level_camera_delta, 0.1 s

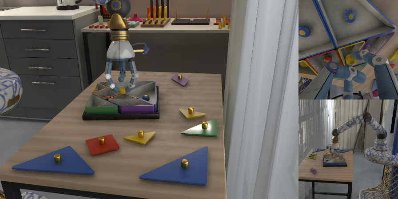R -98 338 886, -1 98 -21, -1 -21 -98, 27, tips 0 26 109, 17 9 146, -17 10 146. Base. Camera 409, -1 40 92, 100 3 0

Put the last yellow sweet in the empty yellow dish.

R500504499500500500485t500500500i492499497m508499497
